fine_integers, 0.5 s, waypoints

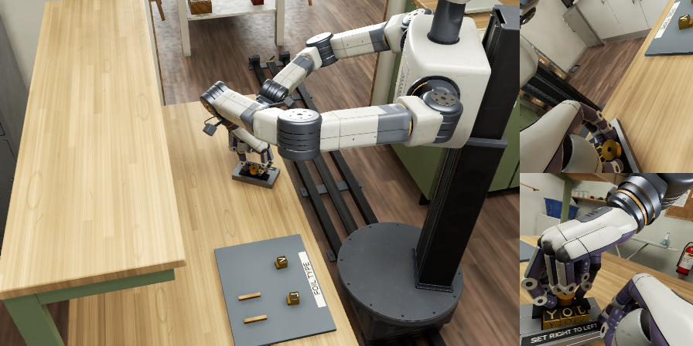R 546 139 27, -2 58 -81, 73 57 39, 0, tips 21 44 80, 17 51 125, 6 43 74, -10 40 66, -23 38 60. L 504 195 47, -2 2 -100, 98 -19 -2, 26, tips 16 -23 125, 24 -64 126, 6 -65 125, -10 -43 56, -22 -42 51. Base. Camera 326 1281 1004, 11 -74 -66, -99 -15 0
54575,13908,2696,-10889,-25430,-8022,0,2081,4382,8042,1658,5146,12549,581,4332,7411,-991,4002,6574,-2268,3846,5984,50444,19523,4657,-23966,-19867,-65,2642,1645,-2308,12468,2443,-6411,12580,563,-6489,12518,-1004,-4330,5577,-2197,-4184,5113,0,0,0

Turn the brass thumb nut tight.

54630,13820,1967,-10965,-25420,-7832,0,2090,4376,8066,1559,5242,12548,579,4332,7402,-994,4003,6564,-2235,3846,6054,50635,19622,4643,-21827,-22354,-112,3391,1511,-2202,12451,2370,-7100,12560,665,-7103,12517,-992,-4032,6539,-2071,-3935,5916,5,-18,1
